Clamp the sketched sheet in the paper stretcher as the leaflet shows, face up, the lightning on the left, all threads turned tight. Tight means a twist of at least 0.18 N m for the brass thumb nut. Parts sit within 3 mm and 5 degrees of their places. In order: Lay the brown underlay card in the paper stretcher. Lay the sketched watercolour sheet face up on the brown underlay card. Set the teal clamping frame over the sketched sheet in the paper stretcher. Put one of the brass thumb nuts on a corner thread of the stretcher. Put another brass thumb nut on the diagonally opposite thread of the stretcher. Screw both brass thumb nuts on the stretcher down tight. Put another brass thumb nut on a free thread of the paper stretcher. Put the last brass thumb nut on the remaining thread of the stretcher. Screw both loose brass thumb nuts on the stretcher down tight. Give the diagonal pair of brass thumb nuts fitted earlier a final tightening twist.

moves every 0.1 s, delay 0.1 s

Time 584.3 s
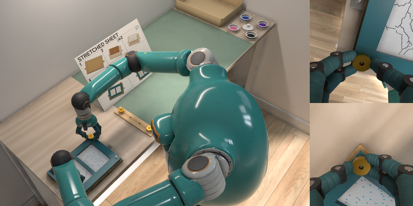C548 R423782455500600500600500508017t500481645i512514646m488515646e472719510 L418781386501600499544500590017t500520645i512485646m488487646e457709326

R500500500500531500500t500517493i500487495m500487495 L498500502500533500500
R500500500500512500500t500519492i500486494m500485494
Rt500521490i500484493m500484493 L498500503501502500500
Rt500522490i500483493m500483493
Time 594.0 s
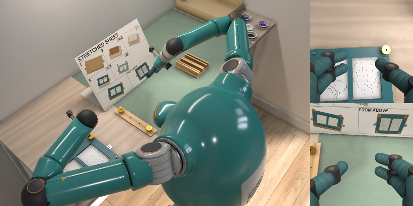C548 R491750524458587527555500584040t500471645i512528646m488528646e583692541 L417750433465587535570500571040t500529645i512472646m488472646e420690341

R496510484497497496500
R491521468494494492500
R489524462493493490500
R490522461494492490500
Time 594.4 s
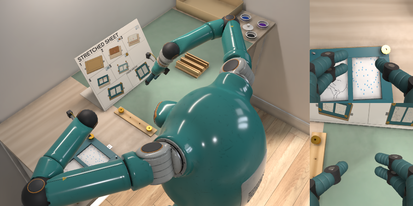C548 R489756516464591520550501586040t500471645i512528646m488528646e577696542 L418750433464587535570500571040t500529645i512472646m488472646e420690341

R493520459494491490500
R495519458494491489500
R497518458495491489500
R498517458496490489500
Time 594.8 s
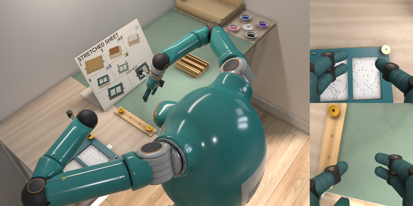C548 R487764498477597508539501592040t500471645i512528646m488528646e560704541 L418750433464587535570500571040t500529645i512472646m488472646e420690341

R500516457497489489500
R502514456497488489500
R504512456498488489500
R505511460498489490500e464507482
